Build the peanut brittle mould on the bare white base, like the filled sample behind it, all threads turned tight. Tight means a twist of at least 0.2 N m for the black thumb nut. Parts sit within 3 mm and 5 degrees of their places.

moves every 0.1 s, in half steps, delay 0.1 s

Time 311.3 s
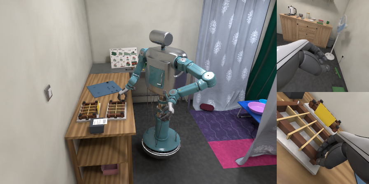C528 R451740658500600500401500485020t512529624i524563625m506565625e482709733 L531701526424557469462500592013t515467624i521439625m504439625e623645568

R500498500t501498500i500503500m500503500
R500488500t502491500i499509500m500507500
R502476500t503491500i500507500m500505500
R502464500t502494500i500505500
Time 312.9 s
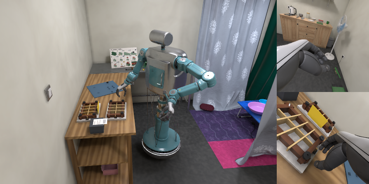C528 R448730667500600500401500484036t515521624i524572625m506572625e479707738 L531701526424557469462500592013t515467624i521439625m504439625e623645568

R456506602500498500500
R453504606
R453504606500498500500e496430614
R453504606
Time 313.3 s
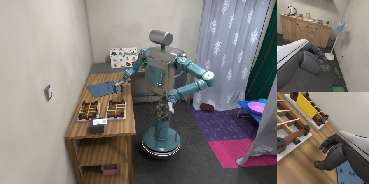C528 R438731688500600500401500483036t515521624i524572625m506572625e479699760 L531701526424557469462500592013t515467624i521439625m504439625e623645568

R455504606502498500500
R455504606502498500500
R455504606500498500500
R453504606500498500500
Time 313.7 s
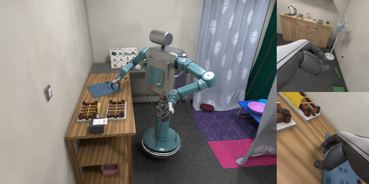C528 R430732707500600500402500481036t515521624i524572625m506572625e480682781 L531701526424557469462500592013t515467624i521439625m504439625e623645568

R453506606
R453506606501498502500
R454504608501498502500
R452504608e538484520
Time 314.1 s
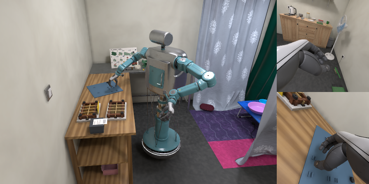C528 R419733732500600500402500479036t515521624i524572625m506572625e487669792 L531701526424557469462500592013t515467624i521439625m504439625e623645568

R453504606500498500500e537508507
R455504606e531518500
R455504606502498500500e517514498
R455506606502498500500e500504498
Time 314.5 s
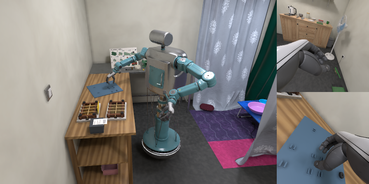C528 R410734754500600500402500478036t515521624i524572625m506572625e494669794 L531701526424557469462500592013t515467624i521439625m504439625e623645568

R453506606e485490500
R453504604502496500500
R456504602
R460504595
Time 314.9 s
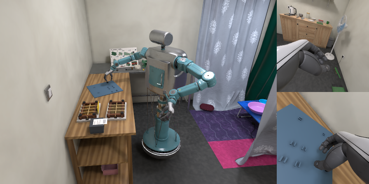C528 R400735776501600500403501476036t515521624i524572625m506572625e492667794 L531701526424557469462500592013t515467624i521439625m504439625e623645568

R465504582500498502500
R475504560
R482502539
R491502520
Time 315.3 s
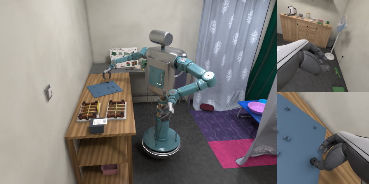C528 R393736791500600499403500475036t515521624i524572625m506572625e485667792 L531701526424557469462500592013t515467624i521439625m504439625e623645568

hold
hold
hold
R500516500
